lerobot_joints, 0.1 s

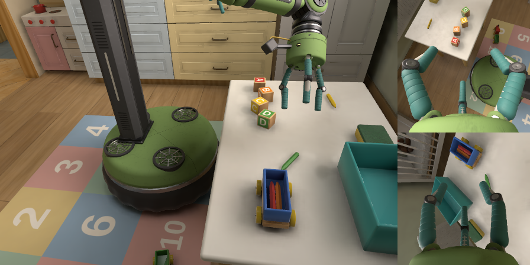R joints 48 29 -65 56 19 -94 -29, 525 -422 683, -3 -71 -70, -85 38 -36, 69. L joints 26 68 -74 141 25 -32 -138, 307 72 783, 34 -68 -64, -72 -63 28, 102. Torso joints 662. Camera 408 -967 1016, -17 77 -61, 98 17 -6
{"right_j1.pos": 48.3, "right_j2.pos": 29.5, "right_j3.pos": -65.5, "right_j4.pos": 55.7, "right_j5.pos": 19.0, "right_j6.pos": -94.3, "right_j7.pos": -29.1, "right_grip.pos": 68, "left_j1.pos": 25.6, "left_j2.pos": 68.3, "left_j3.pos": -74.4, "left_j4.pos": 141.3, "left_j5.pos": 24.8, "left_j6.pos": -31.7, "left_j7.pos": -137.6, "left_grip.pos": 100, "t1.pos": 661.8}

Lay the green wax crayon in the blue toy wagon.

{"right_j1.pos": 48.3, "right_j2.pos": 29.3, "right_j3.pos": -65.7, "right_j4.pos": 55.3, "right_j5.pos": 19.0, "right_j6.pos": -93.9, "right_j7.pos": -29.0, "right_grip.pos": 68, "left_j1.pos": 25.5, "left_j2.pos": 68.2, "left_j3.pos": -74.5, "left_j4.pos": 141.0, "left_j5.pos": 24.6, "left_j6.pos": -31.5, "left_j7.pos": -137.7, "left_grip.pos": 100, "t1.pos": 659.8}
